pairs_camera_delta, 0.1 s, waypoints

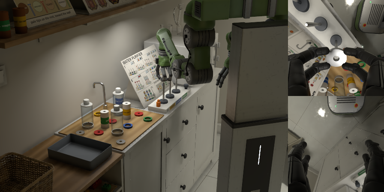R 479 -71 2233, 1 93 38, -96 11 -25, 126, tips 18 -74 147, 18 74 147, -18 74 147, -18 -74 147. L 111 -88 2299, 1 93 38, 32 36 -88, 27, tips 19 22 130, 18 -21 130, -18 -20 130, -18 21 131. Base. Camera 1749, -1 -93 -38

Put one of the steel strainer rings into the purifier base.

R: position x=+0 y=+0 z=+0 | L: position x=+0 y=+18 z=+8 grip=-14 thumb thumb_x=+0 thumb_y=-7 thumb_z=-3 index index_x=+0 index_y=+13 index_z=-6 middle middle_x=+0 middle_y=+11 middle_z=-5 ring ring_x=+0 ring_y=-13 ring_z=-6 | base forward=+0 left=+0 turn_left=+0.0
